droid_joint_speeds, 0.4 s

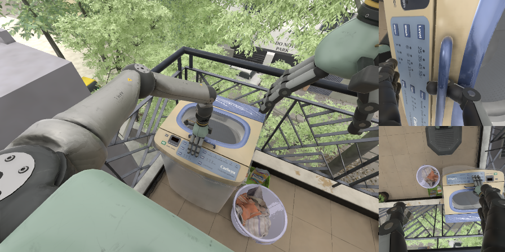R joints 155 19 -113 108 -70 57 87, 408 -63 1401, 0 0 -100, 0 100 0, 126, tips 0 -75 145, 23 74 147, 0 74 147, -23 74 147. L joints 81 25 -115 68 -65 8 -44, 566 210 892, -12 -1 -99, 99 0 -12, 51, tips 0 -13 119, 23 -81 144, 0 -81 144, -23 -81 144. Torso joints 886. Camera 126 37 1607, 56 30 -77, 47 -88 0

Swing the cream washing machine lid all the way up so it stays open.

[0.00, 0.01, 0.01, 0.01, 0.00, 0.00, 0.01, 0.00, 0.000, 0.000, 0.000, 0.000, 0.000, 0.000, 0.000, 0.000, 0.000, 0.000, 0.000, 0.000, 0.16, 0.11, 0.08, 0.24, -0.16, 0.00, 0.09, 0.71, 0.000, -0.011, -0.010, 0.000, 0.000, 0.000, 0.000, 0.000, 0.000, 0.000, 0.000, 0.000, 0.001]
